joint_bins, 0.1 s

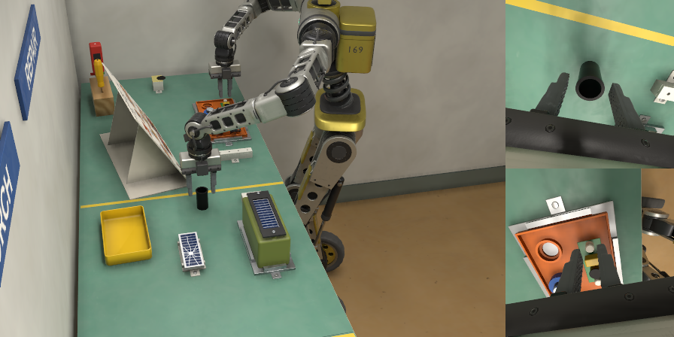R joints 73 43 -97 112 -108 78 -37, 378 -148 62, 0 0 -100, -95 -33 0, 21. L joints 85 84 -111 96 86 -65 -58, 356 477 61, 0 0 -100, -95 -32 0, 55. Torso joints 452. Base. Camera 63 1925 1090, 8 -83 -54, -99 -11 1

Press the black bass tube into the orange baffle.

128 128 128 128 128 128 128 49 125 126 127 125 128 132 128 127 128 128 128 128
